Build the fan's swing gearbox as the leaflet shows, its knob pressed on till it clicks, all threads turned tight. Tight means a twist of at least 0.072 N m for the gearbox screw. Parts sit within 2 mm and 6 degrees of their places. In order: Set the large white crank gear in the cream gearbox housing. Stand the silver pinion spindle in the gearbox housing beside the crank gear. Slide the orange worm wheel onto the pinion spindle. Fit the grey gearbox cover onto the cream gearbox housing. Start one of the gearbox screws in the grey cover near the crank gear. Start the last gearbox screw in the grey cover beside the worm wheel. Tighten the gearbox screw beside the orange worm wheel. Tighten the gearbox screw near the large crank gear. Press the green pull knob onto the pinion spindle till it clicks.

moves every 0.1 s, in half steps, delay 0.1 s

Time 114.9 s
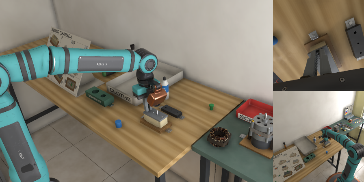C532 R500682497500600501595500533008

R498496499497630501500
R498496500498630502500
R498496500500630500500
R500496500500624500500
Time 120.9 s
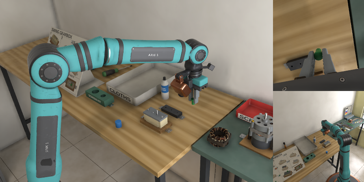C532 R547677500500600501561500421019

R376460461
R378460462
R380460462500498500500
R389466464
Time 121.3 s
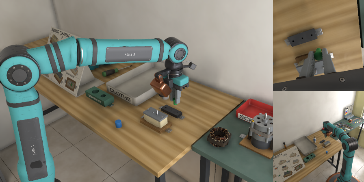C532 R527671493500600500561500421019

R411484471
R439504480
R467512490
hold
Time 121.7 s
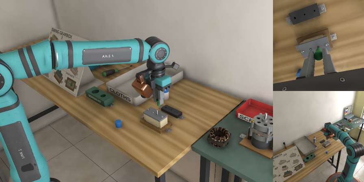C532 R510668488500600500562500422019

hold
R498498499
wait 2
R498510499
R498522499
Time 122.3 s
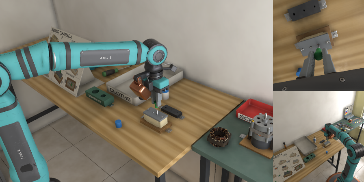C532 R509669487500600500562500422019

R498528499
R498524499
R498518499
R497514500
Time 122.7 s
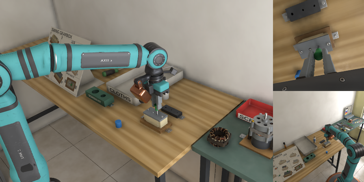C532 R509673487500600500562500422019

R497510500
hold
R498500499
hold
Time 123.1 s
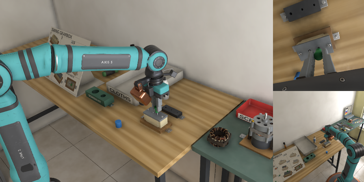C532 R509675487500600500562500422019

hold
R498506499
R498514499
R498522499
R497528500
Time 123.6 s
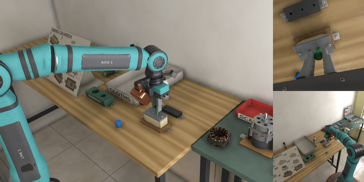C532 R509675487500600500562500422019

R497528500
hold
hold
R498514499
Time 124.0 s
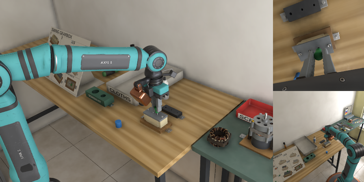C532 R509675487501600500562500422019

R498502499
R498494499
R498488499
hold
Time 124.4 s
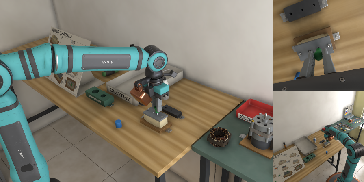C532 R509675487500600500562500422019

hold
R498500499
R498508499
hold
